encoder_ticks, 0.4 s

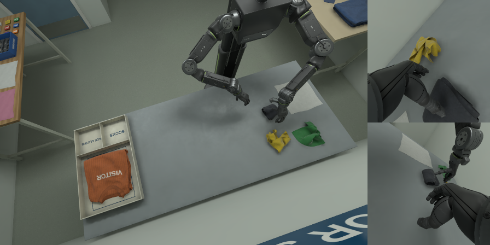R joints 41 59 -73 119 54 -42 4, 405 -142 101, 0 0 -100, 54 84 0, 46, tips 13 11 104, 18 69 106, 3 68 105, -10 69 102, -23 71 92. L joints 76 17 -112 74 56 -51 75, 569 51 61, -21 0 -98, -98 3 21, 81, tips 12 11 103, 18 -88 105, 3 -90 105, -11 -90 102, -23 -85 87. Torso joints 820. Base. Camera 857 -624 1187, -36 3 -93, 27 96 -7
2517,2724,1213,3404,2662,1571,2089,46,13,11,104,18,69,106,3,68,105,-10,69,102,-23,71,92,2912,2245,778,2888,2682,1462,2897,81,12,11,103,18,-88,105,3,-90,105,-11,-90,102,-23,-85,87,820,0,0,2048

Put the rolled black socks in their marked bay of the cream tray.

2517,2724,1213,3404,2662,1571,2088,46,13,10,104,18,69,106,3,69,105,-10,69,102,-23,71,92,2921,2262,776,2937,2625,1448,2955,81,12,11,103,18,-89,105,3,-90,105,-11,-90,102,-23,-88,85,820,0,0,2048
